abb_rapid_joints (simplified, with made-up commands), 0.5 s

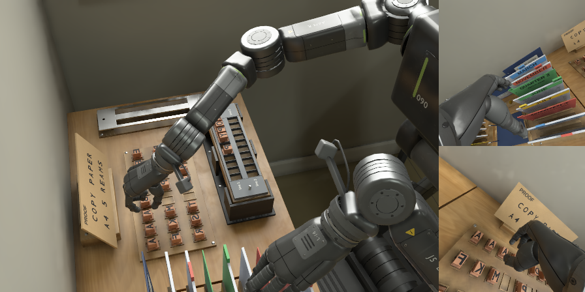R joints 77 21 -82 57 -133 59 -126, 689 -163 55, 0 0 -100, 99 -15 0, 14, tips 15 26 125, 15 67 125, 6 43 74, -10 40 66, -21 39 59. L joints 78 37 -40 98 52 -105 37, 551 230 325, -1 0 -100, -100 0 1, 96, tips 15 12 123, 21 -106 124, 4 -106 125, -13 -107 122, -28 -104 102. Torso joints 282. Base. Camera 777 508 1015, -25 -61 -75, -93 37 1
T_ROB_R: MoveAbsJ [76.9,20.8,-82.4,56.6,-133.0,58.7,-125.7], v10, fine, tool0;
T_ROB_R: g_MoveTo 14.0;
T_ROB_R: Set_thumb [14.6,26.3,124.7];
T_ROB_R: Set_index [15.4,67.2,124.9];
T_ROB_R: Set_middle [6.5,43.3,74.0];
T_ROB_R: Set_ring [-9.9,40.1,65.8];
T_ROB_R: Set_little [-21.0,38.8,59.5];
T_ROB_L: MoveAbsJ [78.3,37.3,-39.9,97.6,52.2,-104.8,37.4], v10, fine, tool0;
T_ROB_L: g_MoveTo 96.0;
T_ROB_L: Set_thumb [15.1,12.0,123.1];
T_ROB_L: Set_index [21.1,-105.7,124.2];
T_ROB_L: Set_middle [4.0,-106.2,125.3];
T_ROB_L: Set_ring [-12.5,-106.9,121.5];
T_ROB_L: Set_little [-28.1,-104.4,102.2];
Set_torso [281.8];
Set_base [0.0,0.0,0.0];

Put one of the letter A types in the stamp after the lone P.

T_ROB_R: MoveAbsJ [75.6,20.4,-82.9,55.4,-133.6,56.8,-125.8], v30, fine, tool0;
T_ROB_R: g_MoveTo 14.1;
T_ROB_R: Set_thumb [14.8,26.4,124.7];
T_ROB_R: Set_index [15.3,66.1,124.9];
T_ROB_R: Set_middle [6.4,43.3,74.0];
T_ROB_R: Set_ring [-9.9,40.5,65.5];
T_ROB_R: Set_little [-21.0,38.9,58.8];
T_ROB_L: MoveAbsJ [78.3,37.3,-39.9,97.5,52.2,-104.7,37.3], v10, fine, tool0;
